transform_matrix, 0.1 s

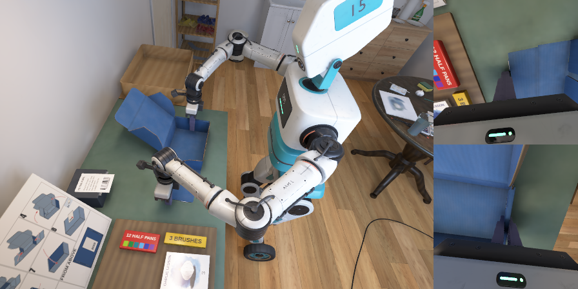R 492 -107 24, 0 0 -100, -4 -100 0, 9. L 523 297 12, 0 0 -100, -4 -100 0, 0. Base. Camera 398 709 826, -3 -67 -74, -99 -8 11
right matrix: 0.999 -0.035 -0.002 0.492 -0.035 -0.999 -0.002 -0.107 -0.002 0.002 -1.000 0.024; gripper: 0.009
left matrix: 0.999 -0.040 0.000 0.523 -0.040 -0.999 0.001 0.297 0.000 -0.001 -1.000 0.012; gripper: 0.000
base: 0.000 0.000 0.000

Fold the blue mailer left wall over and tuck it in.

right matrix: 0.999 -0.036 -0.001 0.492 -0.036 -0.999 -0.002 -0.107 -0.001 0.002 -1.000 0.024; gripper: 0.000
left matrix: 0.999 -0.041 0.000 0.522 -0.041 -0.999 -0.031 0.286 0.001 0.031 -1.000 0.016
